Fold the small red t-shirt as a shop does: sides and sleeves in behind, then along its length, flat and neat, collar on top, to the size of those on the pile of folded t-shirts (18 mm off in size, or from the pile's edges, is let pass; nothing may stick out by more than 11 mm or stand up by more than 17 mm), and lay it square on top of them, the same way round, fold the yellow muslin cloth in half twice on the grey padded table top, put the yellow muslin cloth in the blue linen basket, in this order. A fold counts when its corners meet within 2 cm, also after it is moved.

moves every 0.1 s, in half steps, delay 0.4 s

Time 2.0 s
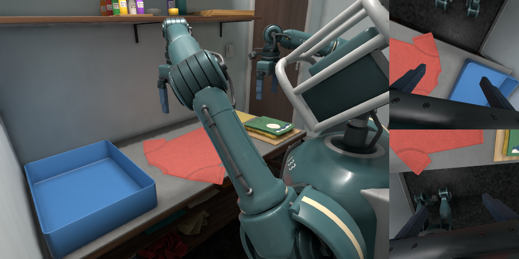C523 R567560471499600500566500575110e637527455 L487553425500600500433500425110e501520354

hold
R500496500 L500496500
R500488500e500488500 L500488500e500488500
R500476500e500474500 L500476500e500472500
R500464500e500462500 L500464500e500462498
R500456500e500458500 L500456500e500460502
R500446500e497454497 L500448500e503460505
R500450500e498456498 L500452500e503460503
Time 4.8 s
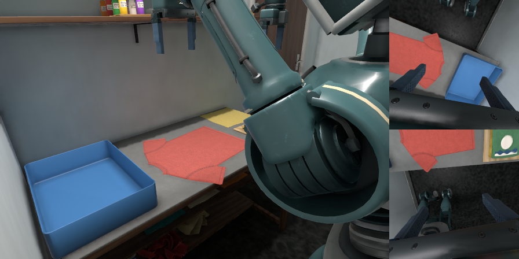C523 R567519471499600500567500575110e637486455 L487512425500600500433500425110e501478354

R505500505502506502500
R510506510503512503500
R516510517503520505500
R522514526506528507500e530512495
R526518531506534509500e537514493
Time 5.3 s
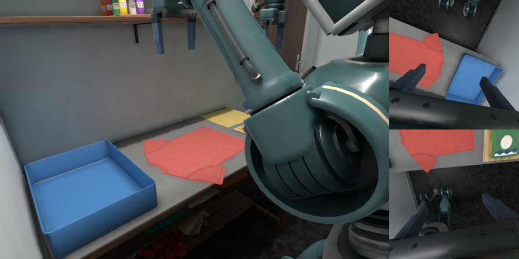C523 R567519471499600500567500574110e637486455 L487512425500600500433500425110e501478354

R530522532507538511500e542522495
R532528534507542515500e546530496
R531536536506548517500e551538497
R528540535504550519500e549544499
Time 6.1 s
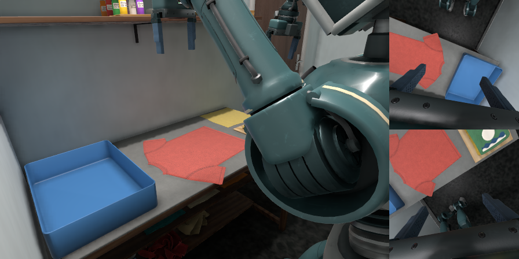C523 R577529483486598512594510531110e652494454 L487512425500600500433500425110e501478354

R477572505488546529500e524578517
R466576495483540526500e508582525
R456584487478536521500e495586532
R452592480474530514500e482586537
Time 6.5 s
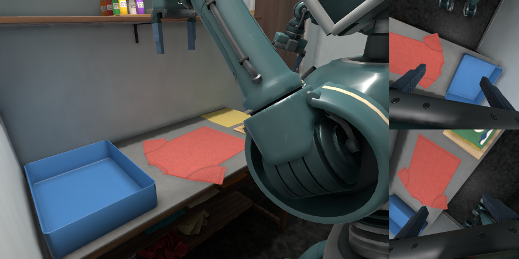C523 R579541488471594518595530494110e662507455 L487512425500600500433500425110e501479354

R452602470473524506500e470580540
R450610462471520498500e457582538
R452616451471516490500e445578539
R455614445474512485500e438574533
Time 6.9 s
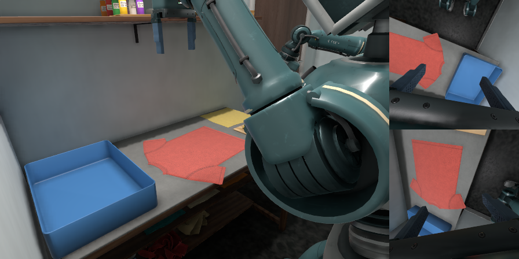C523 R570559487459590515582544462110e664526460 L487512425500600500433500425110e501478354

R455606436479508480500e429570531
R459602429483504477500e428558527
R460590425489502478500e427548523
R465580426493500479500e426544517
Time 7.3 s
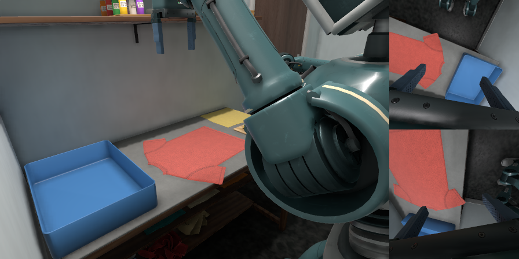C523 R559583478463593501576531443110e655544468 L487512425500600500433500425110e501478354

R469570427498498482500e427540511
R476562432500496484500e430530508
R480552439505494485500e431522505
R484544446507494486500e435518503
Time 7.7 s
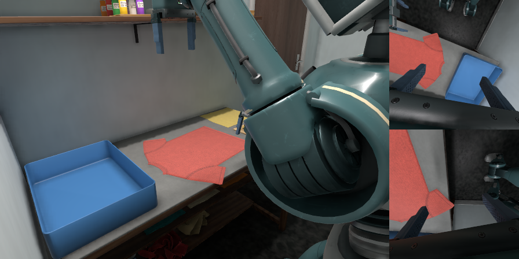C523 R550604463478597491577511438110e639557474 L487512425500600500433500425110e501478354

R489536451508496488500e443514501
R491530459508496490500e451510501
R492524467506494492500e459508499
R496518474507496494500e467506497
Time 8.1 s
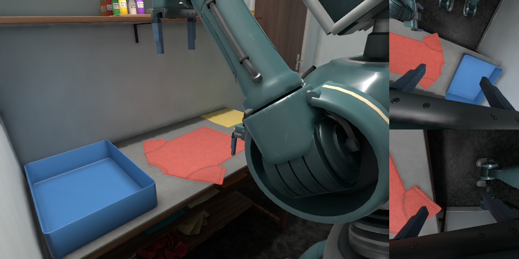C523 R544617448491599492580502440110e623564476 L487512425500600500433500425110e501478354

R498514482505498497500e475502498
R497508488504498499500
R499504494502498500500
hold
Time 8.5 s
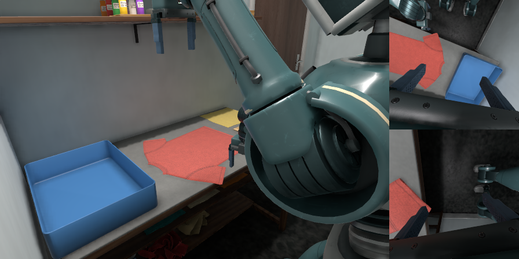C523 R543623440499600497582500443110e611567476 L487512425500600500433500425110e501478354

hold
L502514491500494500500
R500500500500500500495 L504528483500488500495e477498470
L503534479500484500500
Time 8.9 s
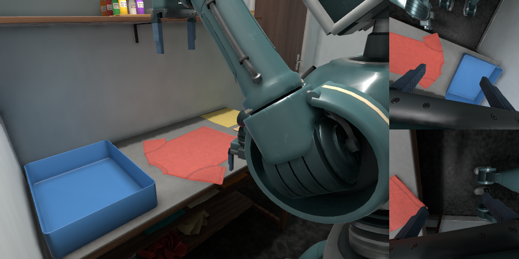C523 R542625438500600500583500444110e608567476 L487512425500600500433500425110e501478354

R500500500500500500496 L503540479500482500492
L507542476500482500500
R500500500500500500496 L508546473502480500496e473500463
L506550472502478500500e471504463
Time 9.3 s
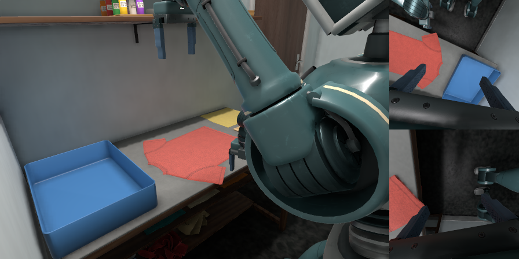C523 R542625438500600500583500444105e608568476 L488516423500600500438500421105e499478351

R500500500500500498496 L505554470500476500496e474504467
L507556468500476500500e476506468
R500500500500500500495 L509558467500474498496e470514468
L507560466500474500500e475512471
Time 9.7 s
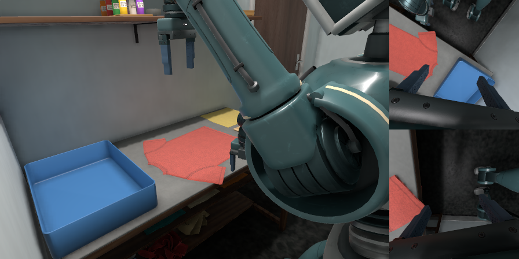C523 R542625438500600500583500444097e608567476 L489526417500600501451500413097e494477343

R500500500500500500495 L507562466500474500495
L508562465500472500500e478512474
R500500500500500500495 L510566463500470500495e476516475
L508568461500470498500e478516476
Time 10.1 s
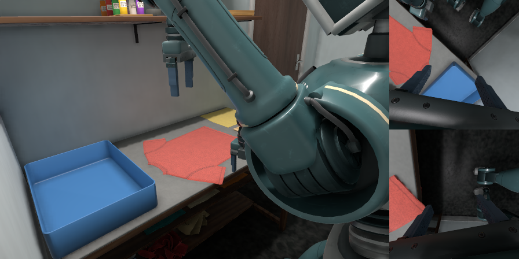C523 R542625438500600500583500444088e607568476 L490539410500600500469500405089e488479336

R500500500500500500495 L508568461500470498495e474522477
L510570461500470500500e471524480
R500500500500500500495 L510568461500470500496e471528482
L510568461500470500500e474528485
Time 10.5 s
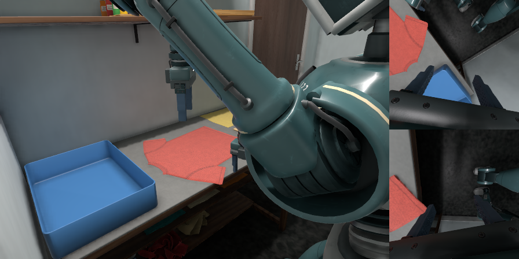C523 R542625438500600500583500444078e607567476 L492554402500600500490500401079e484481330

R500500500500500500495 L510570461500468500495e470534486
L510570461500468500500e464544486
R500500500500500500495 L508566463500470498495e464550486
L508566463500470498500e464554486
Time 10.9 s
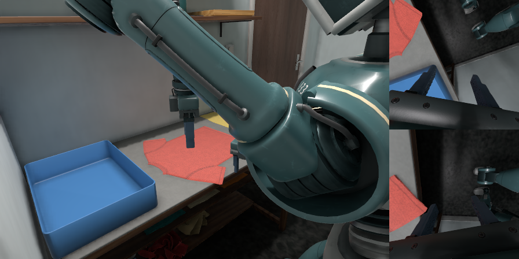C523 R542625438500600500583500444068e607567476 L494569394500600500513500401070e478487326

R500500500500500500495 L508566463500470500496e466558485
L508566463500472500500e468562485
R500500500500500500496 L508564463500472500496e469566482
L507560466500472500500e473570481
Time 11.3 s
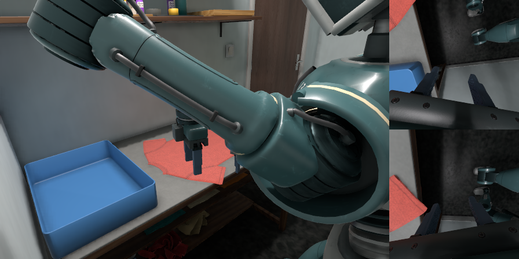C523 R542625437500600500583500444058e607568476 L496584385500600500536500407060e470496323

R500500500500500500496 L507558468500472500496e480560484
L507556468500474500500e483562481
R500500500500500500496 L507554470500476500497e485560479
L506552472500478500500e489552480
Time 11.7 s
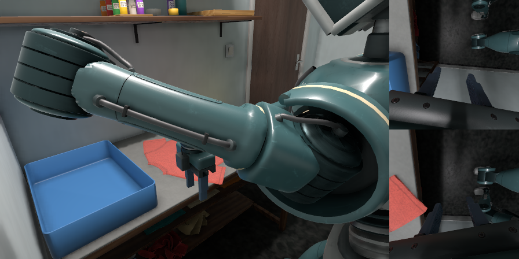C523 R542625438500600500583500444049e607568476 L497599377500600500555500417053e463510319

R502502500500500500497 L506548472500480500497e496552482
L506544474500480500500e495544479
R500498500 L505540478500482500500e498542484
L504538481500484500500e498536484
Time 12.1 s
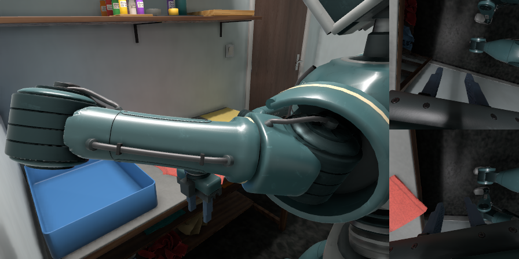C523 R542625438500600500583500444041e607567476 L499612370500600500570500429046e459523315

L502532483500486500500e500536482
L502518489500492500500
R500502500500500500497 L501506496500496500497
hold
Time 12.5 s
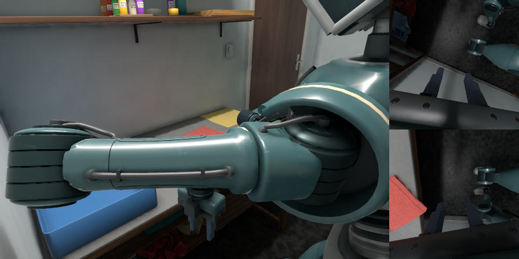C523 R542625437500600500583500444038e608567476 L500621365500600500580500440043e458534311

hold
hold
hold
B501499499
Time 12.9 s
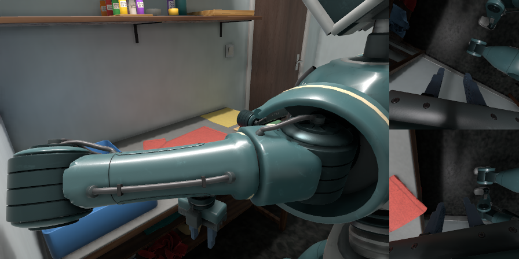C523 R542625438500600500583500444035e608568476 L500625363500600500583500444040e458539309

B504496498
B509491496
B514485494
B518481491
B522477489
B525474488
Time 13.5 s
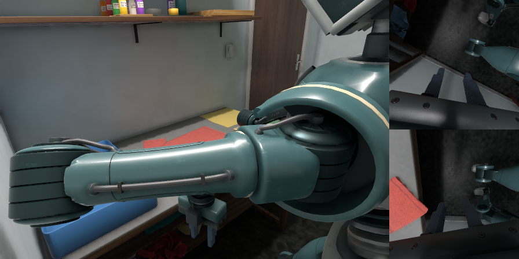C523 R543625439500600500583500444035e608568477 L500625364500600500583500444040e458539310

B528470487
B530467485
B533465484
B534464483
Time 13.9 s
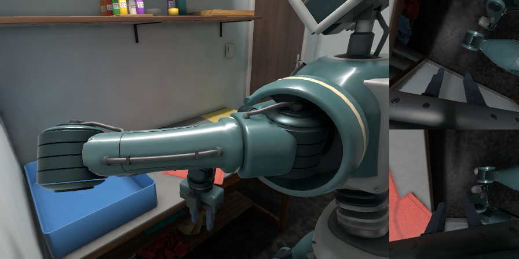C523 R545625453500600500581500442035e611568487 L500625379500600500581500442040e457539324

B535463483
B535463483
B535463483
B533464483
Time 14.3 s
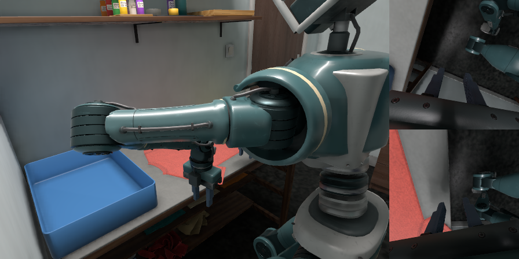C523 R549625474500600500578500438035e616568505 L501625403500600500578500438040e455539349

B531466484
B530468486
B527472487
B524475488
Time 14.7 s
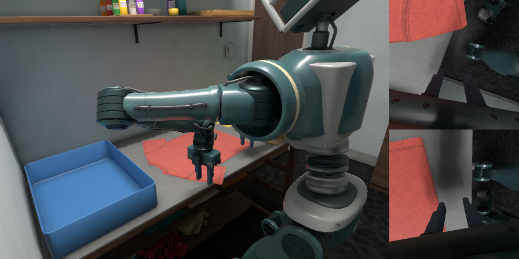C523 R555625499500600500575500434035e624568526 L504625430500600500575500434040e455538378

B519479490
B515484493
B511488495
B507493497
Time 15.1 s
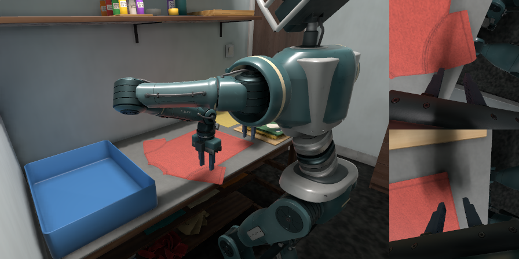C523 R561625518500600500572500431035e632568543 L507625452500600500572500431040e456538403

hold
hold
R500498498
hold
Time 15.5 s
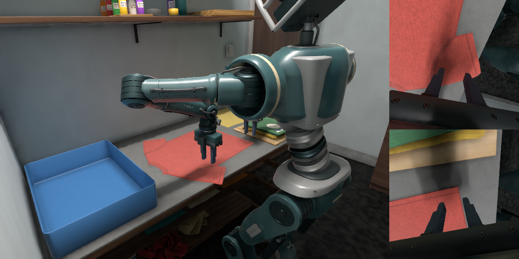C523 R565625528500600500570500429035e636568552 L509625463500600500571500429040e457538417

hold
hold
R500502500 L500502500
R500510502 L505510497
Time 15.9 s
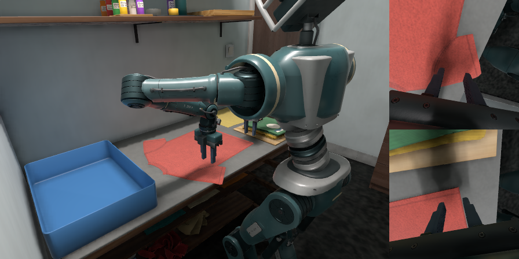C523 R565625528500600500570500429035e636568553 L509625463500600500571500429040e457539418

R503522505 L510520491
R504530507 L516528488
R504534507 L517534486500502500500e503536505
R504534507500502500500 L517536486e502540500
R504534507 L515534486e505536503
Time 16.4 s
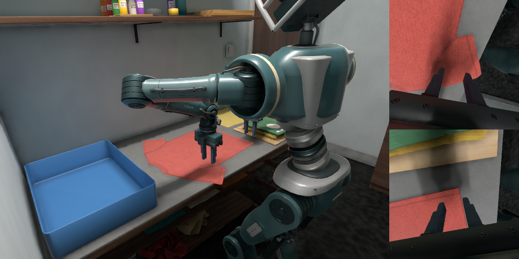C523 R565626528500600500570500429035e636568553 L509626463500600500571500429040e457539418

R504532507 L516530488e503528505
R503524505 L512524491
R501514504 L507514494
hold
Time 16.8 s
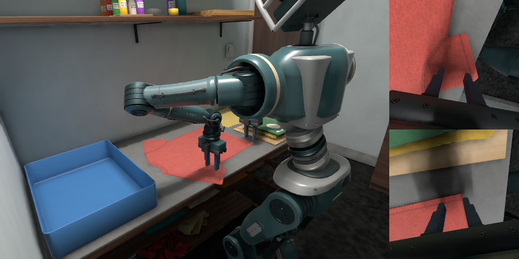C523 R565633530500600500570500429035e638570551 L513633460500600500570500428040e458546420

R500500500
hold
L500500500
R500502500 L500502500
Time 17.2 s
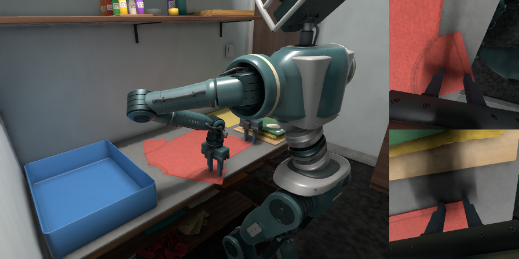C523 R566638531500600500570500428035e638572551 L515638458500600500570500428040e458551421

R500504500 L500504500
R500504500 L500504500
R500504500 L500504500
R500506500 L500506500
L500506500
L500504500
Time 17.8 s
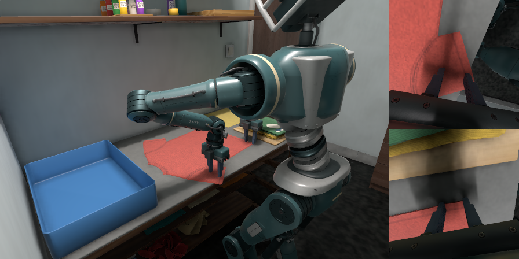C523 R566638531500600500570500428035e638572551 L515638458500600500570500428040e458551421

L500504500
L500504500
R500504500 L500504502
L500504502
